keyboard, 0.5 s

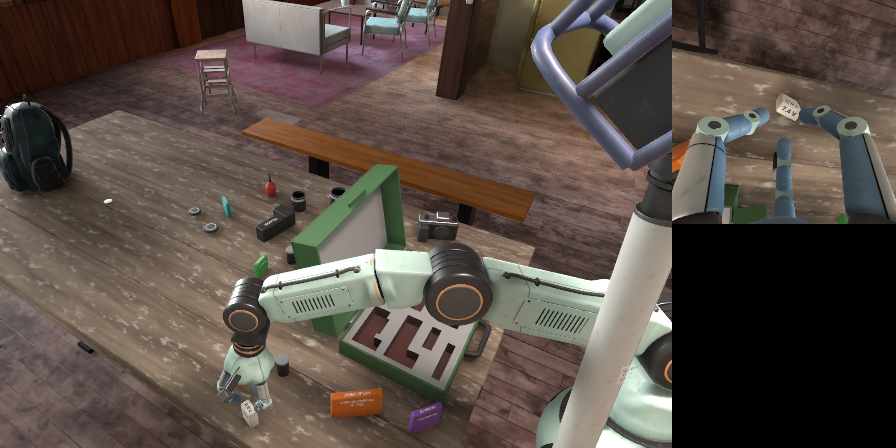R -164 820 503, -8 99 -7, -66 0 76, 39, tips 0 -27 147, 24 14 147, -24 14 146. Base. Camera 921, 1 60 80, 100 -1 0

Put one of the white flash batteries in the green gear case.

> f4
